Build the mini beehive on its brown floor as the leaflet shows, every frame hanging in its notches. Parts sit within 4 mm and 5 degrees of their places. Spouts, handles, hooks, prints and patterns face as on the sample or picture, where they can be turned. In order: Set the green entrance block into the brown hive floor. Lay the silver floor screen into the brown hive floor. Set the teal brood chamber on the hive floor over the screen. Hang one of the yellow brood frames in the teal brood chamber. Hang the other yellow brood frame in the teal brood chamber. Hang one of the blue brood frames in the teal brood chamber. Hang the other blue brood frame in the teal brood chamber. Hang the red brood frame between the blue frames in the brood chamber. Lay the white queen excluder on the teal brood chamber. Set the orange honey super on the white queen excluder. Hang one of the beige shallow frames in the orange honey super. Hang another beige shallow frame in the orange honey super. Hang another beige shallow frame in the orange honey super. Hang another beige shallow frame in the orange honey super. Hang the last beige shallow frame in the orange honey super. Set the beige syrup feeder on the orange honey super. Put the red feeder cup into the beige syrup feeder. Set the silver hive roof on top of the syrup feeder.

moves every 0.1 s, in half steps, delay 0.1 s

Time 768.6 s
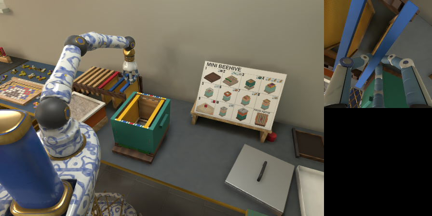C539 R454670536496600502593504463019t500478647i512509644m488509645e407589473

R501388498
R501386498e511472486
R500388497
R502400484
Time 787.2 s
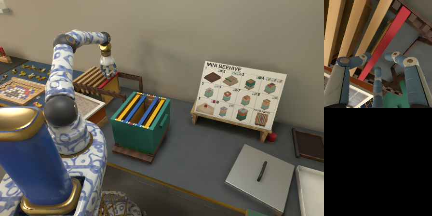C539 R417671551495600502593505463036t500474647i523513647m478513646e394590474

hold
hold
hold
R501506498500502500500
R501514498
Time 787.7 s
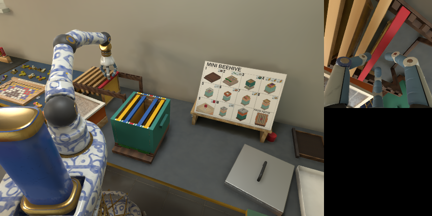C539 R417672551495600503593505463036t500474647i523513647m478513646e394589474

R500526500e494518508
R500530500t500503500i498499500m502499500
R500522500t500505500i496498500m506496500
R500510500t500505500m508496500
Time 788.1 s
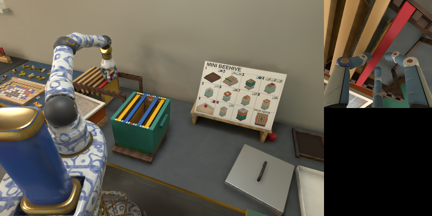C539 R417677551495600502593505462034t500475647i522513647m478513646e393592475

Rt500500499i496497500m504498500
Rt500499500i496497500m504498500
Ri496497500
Rt500503500i498499499m503498499
